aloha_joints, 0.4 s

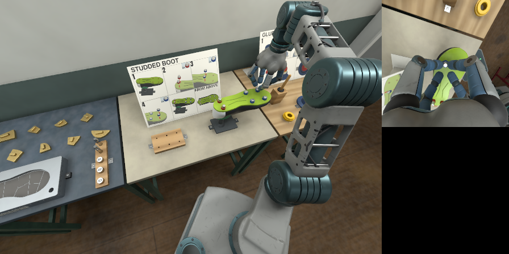R joints 8 -32 22 75 1 83 -172, 608 144 1016, 0 0 -100, -97 -26 0, 22, tips 0 -21 156, 20 0 155, 0 20 155, -20 0 155. Torso joints 534. Base. Head 25 57. Camera 3 193 1493, 49 23 -84, 43 -90 0
[0.139, -0.552, 0.381, 1.311, 0.013, 1.454, -3.004, 0.13, 0.000, -0.021, 0.156, 0.020, 0.000, 0.155, 0.000, 0.020, 0.155, -0.020, 0.000, 0.155, 0.534, 0.000, 0.000, 0.000, 0.441, 1.003]

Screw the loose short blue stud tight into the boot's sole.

[0.155, -0.570, 0.386, 1.372, 0.008, 1.387, -2.997, 0.10, 0.000, -0.018, 0.155, 0.018, 0.000, 0.154, 0.000, 0.016, 0.155, -0.017, 0.000, 0.154, 0.535, 0.000, 0.000, 0.000, 0.441, 1.003]
